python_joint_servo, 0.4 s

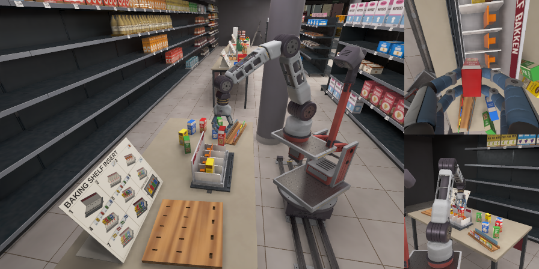R joints 9 22 98 0 60 36, 834 -81 204, 1 0 -100, 72 -70 1, 29, tips 19 -22 146, 18 23 146, -18 23 146, -18 -22 146. Torso joints 368. Base. Camera 1408 766 747, -41 -77 -49, -87 48 -4
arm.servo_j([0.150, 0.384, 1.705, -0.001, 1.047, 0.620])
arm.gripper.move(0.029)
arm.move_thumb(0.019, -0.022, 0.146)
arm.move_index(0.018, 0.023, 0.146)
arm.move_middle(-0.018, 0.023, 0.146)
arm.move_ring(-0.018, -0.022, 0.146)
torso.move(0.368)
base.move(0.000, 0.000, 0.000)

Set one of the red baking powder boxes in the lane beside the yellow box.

arm.servo_j([0.028, 0.507, 1.492, 0.002, 1.138, 0.694])
arm.gripper.move(0.015)
arm.move_thumb(0.019, -0.008, 0.141)
arm.move_index(0.018, 0.004, 0.140)
arm.move_middle(-0.018, 0.003, 0.140)
arm.move_ring(-0.018, -0.003, 0.139)
